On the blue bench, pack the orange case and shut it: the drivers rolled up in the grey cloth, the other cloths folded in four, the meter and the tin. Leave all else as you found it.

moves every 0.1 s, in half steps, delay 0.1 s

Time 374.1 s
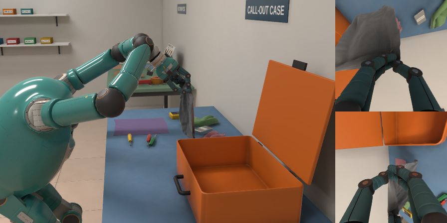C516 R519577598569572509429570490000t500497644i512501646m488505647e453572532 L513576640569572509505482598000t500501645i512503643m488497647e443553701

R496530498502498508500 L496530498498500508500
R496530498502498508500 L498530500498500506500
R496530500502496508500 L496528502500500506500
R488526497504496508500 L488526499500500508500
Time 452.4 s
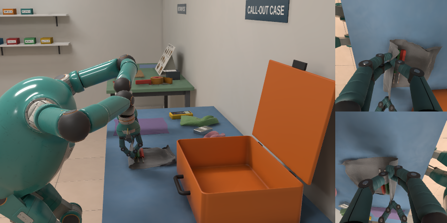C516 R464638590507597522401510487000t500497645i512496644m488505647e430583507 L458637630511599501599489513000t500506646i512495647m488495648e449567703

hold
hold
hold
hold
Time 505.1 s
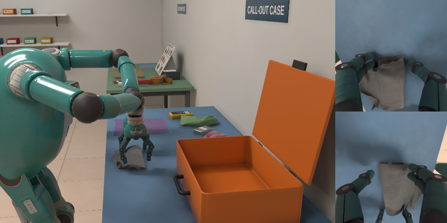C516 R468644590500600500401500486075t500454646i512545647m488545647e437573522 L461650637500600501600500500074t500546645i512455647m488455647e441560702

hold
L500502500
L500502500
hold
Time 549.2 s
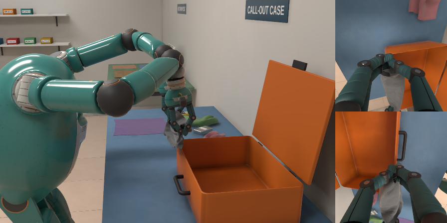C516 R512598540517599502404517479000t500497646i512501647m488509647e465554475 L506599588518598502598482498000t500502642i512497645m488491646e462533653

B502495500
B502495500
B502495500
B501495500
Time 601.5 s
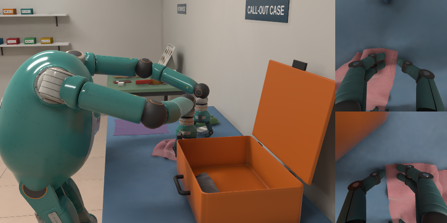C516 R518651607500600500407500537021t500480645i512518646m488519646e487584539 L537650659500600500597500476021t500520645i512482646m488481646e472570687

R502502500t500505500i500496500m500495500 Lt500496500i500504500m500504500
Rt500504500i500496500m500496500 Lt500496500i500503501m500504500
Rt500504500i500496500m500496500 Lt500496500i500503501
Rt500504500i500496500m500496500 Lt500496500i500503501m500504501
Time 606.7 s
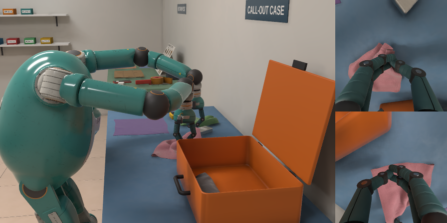C516 R516634607500600500404500527000t500496644i512503646m488501645e488575537 L530635661500600500599500485000t500505644i512501642m488494647e468557699

R514506507500498500500t500487501i500512501m500515502
R519506509500496500500t500479502i500519502m500523503
R521506511500496500500t500481501i500518501m500519501
R519506511500496498500t500489500
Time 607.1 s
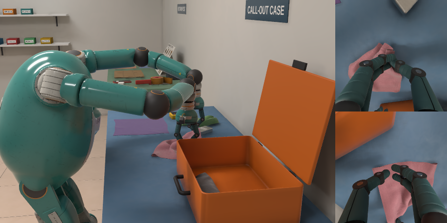C516 R518635608499600500403499525010t500485645i512512647m488513647e489576539 L530635661500600500599500485000t500505644i512501642m488494647e468557699

R519508509500496498500t500496500i500505500m500504500
R519508509500496500500
R519508509500496500500t500501501m500499500
R519506509500496500500
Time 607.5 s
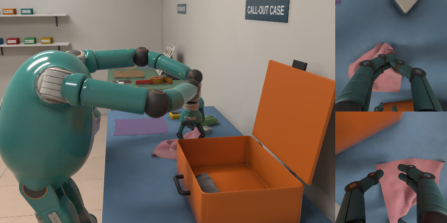C516 R523637611500600500403500523032t500474645i512523647m488524647e489576544 L530635661500600500599500485000t500505644i512501642m488494647e468557699

R519506511500496500500
R519506509500496498500t500501500i500499500
R519508509500496498500m500499500
R516512507t500501500
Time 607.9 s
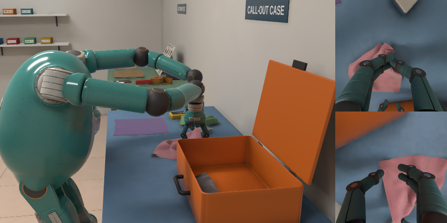C516 R527638613500600500402500519031t500476646i512523647m488523647e489576548 L530635661500600500599500485000t500505644i512501642m488494647e468557699

R506516504t500501500
R500520500
R500522498
R500522500
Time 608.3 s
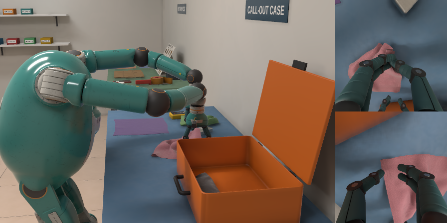C516 R529642614500600500402500519029t500477646i512522647m488523647e489577550 L530635661500600500599500485000t500505644i512501642m488494647e468557699

R500520500
R500514500
hold
R500502500
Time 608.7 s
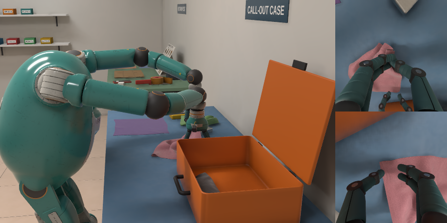C516 R529646614500600500402500519029t500477646i512522647m488523647e488579551 L530635661500600500599500485000t500505644i512501642m488494647e468557699

hold
hold
R500504500
R500510500
R498512500500498502500
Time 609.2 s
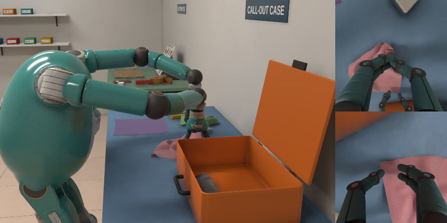C516 R529646614500600500402500519029t500477646i512522647m488523647e488579551 L530635661500600500599500485000t500505644i512501642m488494647e468557699

R498512500
R498512500
R500512500
R500508500
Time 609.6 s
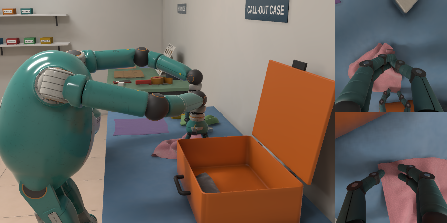C516 R528649614499600500402500518029t500477646i512522647m488523647e488581551 L530635661500600500599500485000t500505644i512501642m488494647e468557699

hold
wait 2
R500502500
R500504500
R500506500
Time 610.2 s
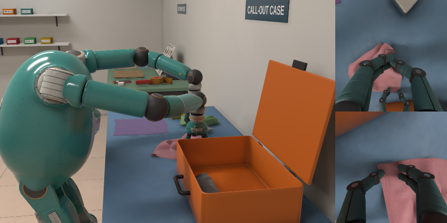C516 R528650614500600500402500518029t500477646i512522647m488523647e488581551 L530635661500600500599500485000t500505644i512501642m488494647e468557699

R500506500
R500504500
R500504500
R500506500
hold
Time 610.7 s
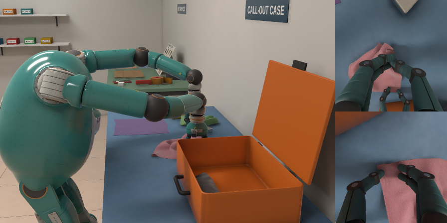C516 R528651614500600500402500518029t500477646i512522647m488522647e488582552 L530635661500600500599500485000t500505644i512501642m488494647e468557699

R500508500
Rm500499500
hold
Ri500501500
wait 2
R500506500t500505500i500495500m500495500
hold
Rt500505500m500495500
Rt500505500i500495500m500495500
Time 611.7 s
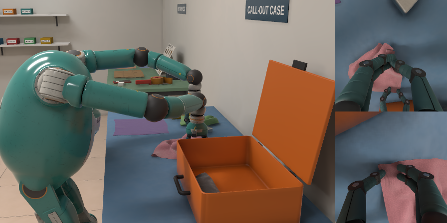C516 R528651614500600500402500518022t500480645i512519646m488519647e488582552 L530635661500600500599500485000t500505644i512501642m488494647e469558699

R500504498t500504500i500496500m500495500
Rt500504500i500496500m500495500
R500506498t500504500i500496500m500495500
Rt500504500i500496500m500495500
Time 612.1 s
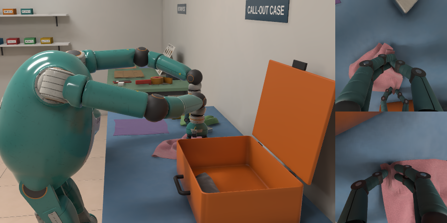C516 R529651614500600500402500518012t500485645i512514646m488514646e488582552 L530635661500600500599500485000t500505644i512501642m488494647e468557699

Rt500504500i500496500m500495500
Rt500504500i500496500m500495500
Rt500504500i500496500m500495500
R498508500t500504500i500496500m500495500
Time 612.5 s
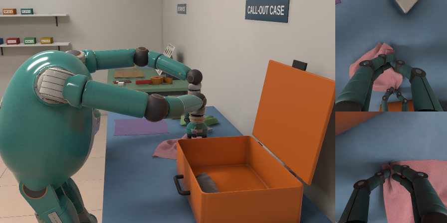C516 R529651614500600500402500518002t500490645i512510646m488508646e488582552 L530635661500600500599500485000t500505644i512501642m488494647e468557699

Rt500504500i500496500m500495500
Rt500499500i500496500m500499500
R500508498i500496500
R500506498i500495500
Ri500495500
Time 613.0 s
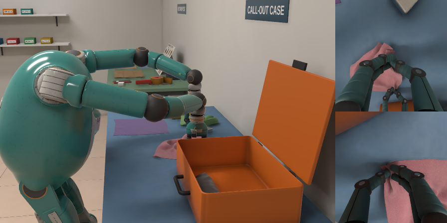C516 R528651614500600500402500518000t500490645i512505647m488506647e488582552 L530635661500600500599500485000t500505644i512501642m488494647e469558699

Rt500506498i500496498m500495498
Rt500514494i500491495m500489495
Rt500522489i500486492m500483492
Ri500485492m500484492
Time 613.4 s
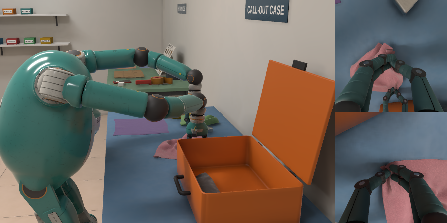C516 R529651614500600500402500518000t500491645i512504646m488504646e488582552 L530635661500600500599500485000t500505644i512501642m488494647e468557699

hold
R498506500t500520489
hold
hold
R498508500
hold
hold
hold
R498506500
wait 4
R500498500
R498494498
R498488498502500500500
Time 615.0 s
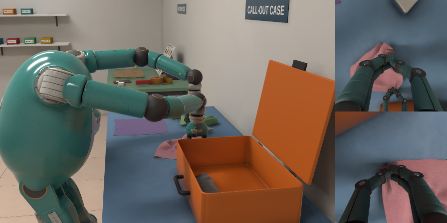C516 R528651614500600500402500518000t500491645i512504646m488504646e488582552 L530635661500600500599500485000t500505644i512501642m488494647e469557699

R500486500
R500486500
R498486500
R494478498
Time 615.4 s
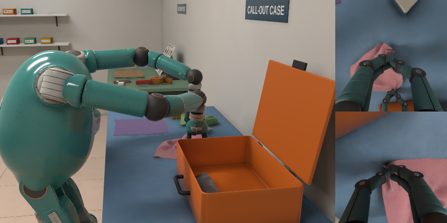C516 R528648613500600501402500518000t500491645i512504646m488504646e488581550 L530634661500600500599500485000t500505644i512501642m488494647e468557699

R490468495
R490464495
R488464495
R490466495
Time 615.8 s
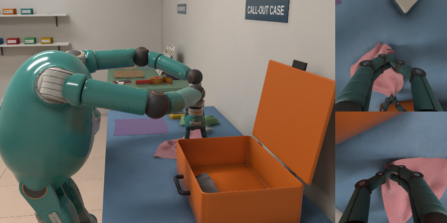C516 R527642613500600501402500518000t500491645i512504646m488504646e489577548 L530635661500600500599500485000t500505644i512501642m488494647e468557699

R490468495
R494480498
hold
hold
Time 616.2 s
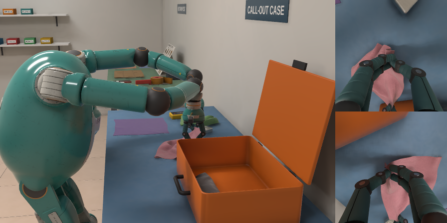C516 R525635612500600501402500518000t500491645i512504646m488504646e489574545 L530635661500600500599500485000t500505644i512501642m488494647e468557699

hold
hold
R494482500500496500500 L490482503500496500500
R488464499500492498500 L480464507500494498500
R484456501500492496500 L475456509500494496500
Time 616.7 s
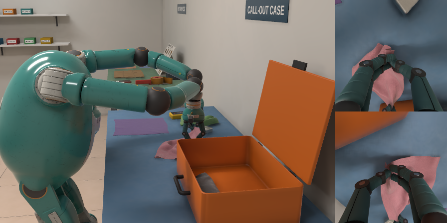C516 R524634612500600501401499517000t500491645i512504646m488504646e490574545 L529633661500600500599500487000t500505644i512501642m488494647e468556700

R484458501498492498500 L476458507500492498500
R486456501498492498500 L476458507498492498500
R486458501500490498500 L476458507500494498500
R486458499500490498500 L475458509500492498500
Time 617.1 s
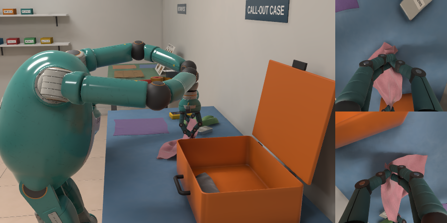C516 R521624612502600500401502510000t500491645i512504646m488504646e490569543 L524624662503600500600497492000t500505644i512501642m488494647e464550707

R486458499500492498500 L478458507500492498500
R486458501500492498500 L478458507500494498500
R486456501498490498500 L476458507500494498500
R486454501498492496500 L476456507500492498500
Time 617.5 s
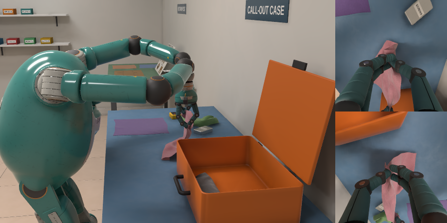C516 R518615612504600501400504503000t500491645i512504646m488504646e490564541 L518614664505600501600495497000t500505644i512501642m488494647e459544712

R486452503500492496500 L476452505498492498500
R488452503500492496500 L476450505498492496500
R488452503500494496500 L476450503500494496500
R488450503500494496500e498462500 L478452503500494496500
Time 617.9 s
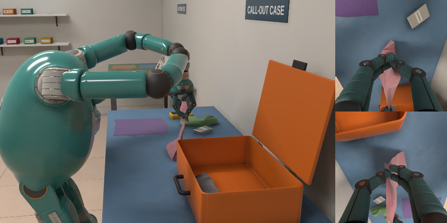C516 R515604612508600501400508497000t500491645i512504646m488504646e490558541 L513604665508600500600492504000t500505644i512501642m488494647e454538716

R488450501498492496500e496452498 L478452505500492496500
R488450501498492496500e496456500 L476450505500492496500
R488452503500494496500e496466500 L476450505500494496500
R488452503500494496500e494460500 L476450503500494496500
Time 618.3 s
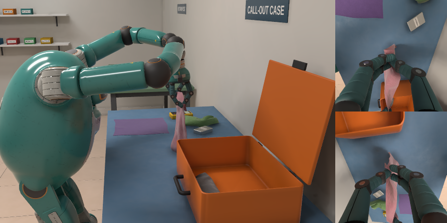C516 R513593613511599501401511491000t500491645i512504646m488504646e490549541 L508593666511599501599489509000t500505644i512501642m488494647e449533719

R488454503500492496500e490454497 L478454503500494496500e478472507
R492472502e494470500 L488472503
Re498488500 L496492500500498500500
L502504500500498502500
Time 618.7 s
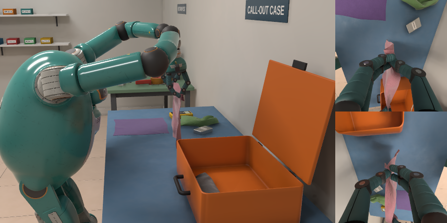C516 R510584614514599502402514487000t500491645i512504646m488504646e488541540 L504584667514599502598485513000t500505644i512501642m488494647e445527721

hold
R500498500 L500498500
hold
hold
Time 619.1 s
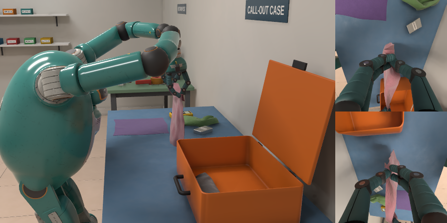C516 R511584614513599502402514487000t500491645i512504646m488504646e488541540 L504584667514599502598486513000t500505644i512501642m488494647e445528721

L500500500
hold
hold
hold
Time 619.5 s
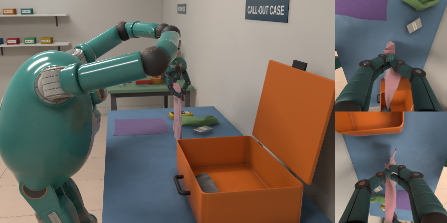C516 R511584614513599502402514487000t500491645i512504646m488504646e488541540 L504584667513599502598486513000t500505644i512501642m488494647e445528721

hold
hold
hold
hold
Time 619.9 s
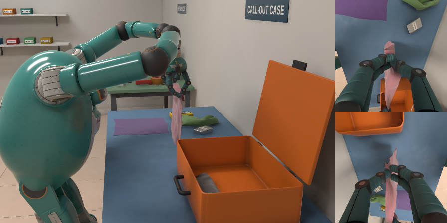C516 R511584614513599502402514487000t500491645i512504646m488504646e488541540 L504584667514599502598486513000t500505644i512501642m488494647e445528721

hold
hold
hold
hold
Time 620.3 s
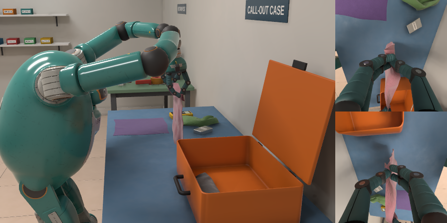C516 R511584614513599502402514487000t500491645i512504646m488504646e488541540 L504584667514599502598486513000t500505644i512501642m488494647e445528721

hold
hold
hold
hold
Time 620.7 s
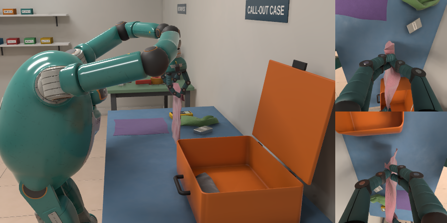C516 R511584614513599502402514487000t500491645i512504646m488504646e488541540 L504584667514599502598486513000t500505644i512501642m488494647e445528721

hold
hold
hold
R502502500 L500502500
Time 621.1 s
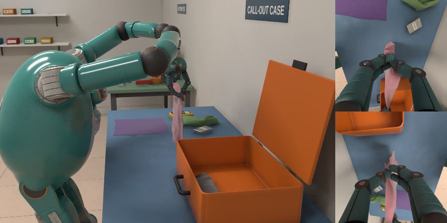C516 R511584614513599502402514487000t500491645i512504646m488504646e488541540 L504584667514599502598486513000t500505644i512501642m488494647e445528721

R506510502 L504510500
R510518503 L508518500
R512522503 L512522501
R512522501500500498500 L512522501
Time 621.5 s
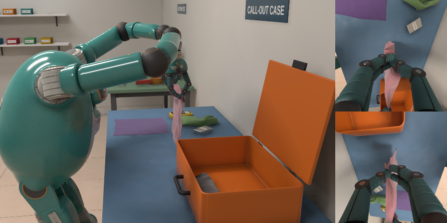C516 R512586614513599502402513487000t500491645i512504646m488504646e488542541 L504586667514599502598486513000t500505644i512501642m488494647e446529721

R510524501 L510522501
R508522502 L508524500
R500524502 L500526500
R488528499 L490526499
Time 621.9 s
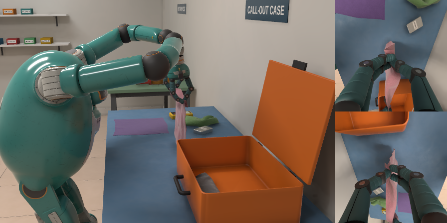C516 R514591614514599502402514487000t500491645i512504646m488504646e489545541 L507591667513599502598486513000t500505644i512501642m488494647e447531720

R482530497 L484528499
R482528497 L482528499
R482524497 L478524499
R478520497500500502500 L476520497
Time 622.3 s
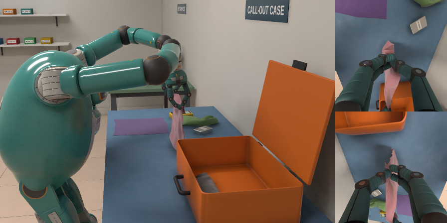C516 R511597614514599502402514487000t500491645i512504646m488504646e489548539 L504597667514599502598486513000t500505644i512501642m488494647e447533722

R474518496500500504500 L476520497500502502500
R474520496 L474520496
R476520497500500502500 L474520496498500504500
R476520497500500504500 L476520497e494498504
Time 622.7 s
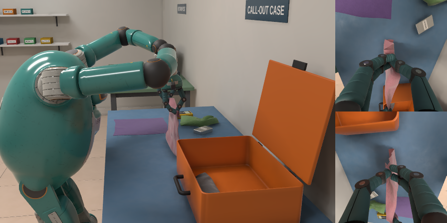C516 R506602613513599502402513487000t500491645i512504646m488504646e489550538 L498602666513599502598487512000t500505644i512501642m488494647e445535724

R476520497 L476520497500500502500
R474520496500500502500 L476518497500500502500
R474520496500500502500 L476520497
R476520497500500504500 L474518496500500502500
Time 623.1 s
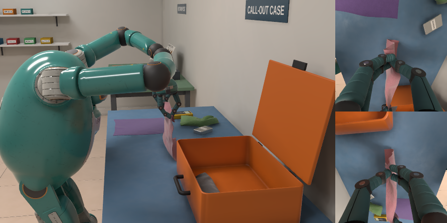C516 R500606612511599502401511487000t500491645i512504646m488504646e489552537 L493606665511599501599489513000t500505644i512501642m488494647e444535725

R476520497 L474520496500500504500
R476520497498500502500 L476520497
R476520497498500502500 L476520497500500502500
R474520498500500502500 L476520499500500502500
